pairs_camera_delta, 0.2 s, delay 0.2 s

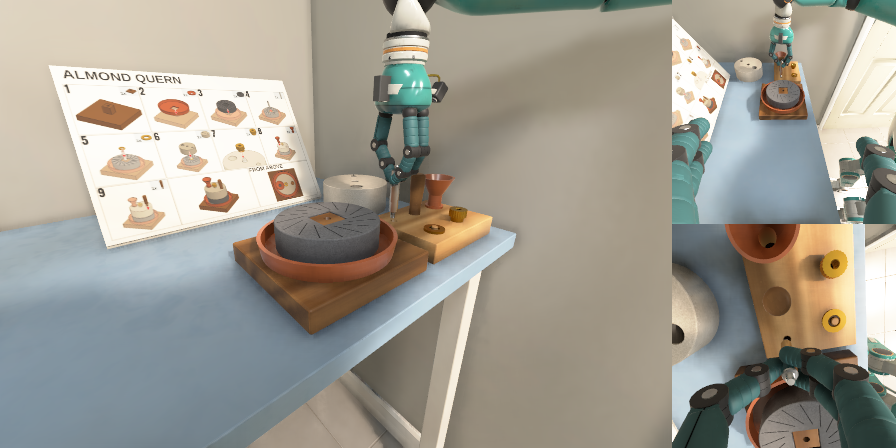R 91 -79 445, -1 93 38, 53 32 -78, 0, tips 0 -9 145, 12 4 145, -12 11 146. L -303 -170 78, 67 34 66, 58 31 -75, 126, tips 0 75 145, 12 -74 147, -12 -74 147. Base. Head -31 22. Camera 1003, 0 -93 -37

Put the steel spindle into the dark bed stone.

R: position x=-43 y=-33 z=-54 rotation rx=+0.1 ry=-16.2 rz=-6.9 thumb thumb_x=+0 thumb_y=+11 thumb_z=-5 index index_x=+0 index_y=-3 index_z=-1 middle middle_x=+0 middle_y=-12 middle_z=-5 | L: position x=+0 y=+0 z=+0 | base forward=+0 left=+0 turn_left=+0.0
